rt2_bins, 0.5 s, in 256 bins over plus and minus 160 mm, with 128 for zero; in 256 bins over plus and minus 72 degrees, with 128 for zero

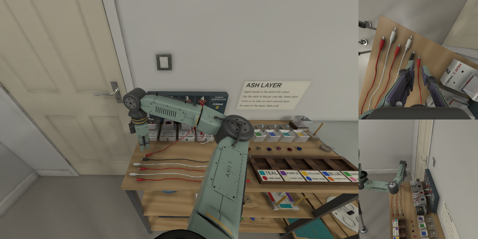R 656 178 886, -1 3 -100, 90 43 0, 18. Base. Camera 244 2 1344, 81 1 -59, 2 -100 0

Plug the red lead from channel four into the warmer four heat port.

0 128 129 120 128 128 128 218 128 128 128
